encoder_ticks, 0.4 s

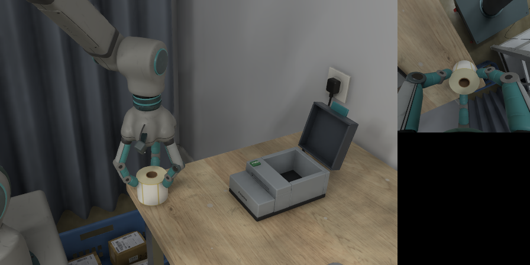R joints -39 -5 25 115 0 45 -81, 385 205 67, 0 0 -100, -50 87 0, 65, tips 0 -41 178, 37 22 178, -37 21 178. Camera 105 -579 668, 39 77 -51, 89 -45 0
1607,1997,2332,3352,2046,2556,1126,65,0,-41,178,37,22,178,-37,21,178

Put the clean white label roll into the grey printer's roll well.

1635,1980,2294,3323,2047,2639,1098,50,0,-17,169,7,4,164,-7,4,164
